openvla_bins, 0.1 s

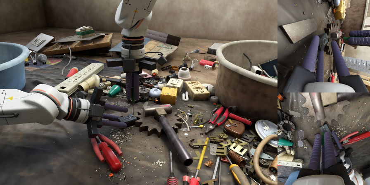R -19 10 652, -2 91 42, 74 29 -60, 12. L -57 83 661, 76 21 62, 39 -91 -16, 40. Camera 388, 2 -91 -42

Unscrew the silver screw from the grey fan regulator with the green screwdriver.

128 128 128 127 160 143 21 128 128 128 128 128 128 62
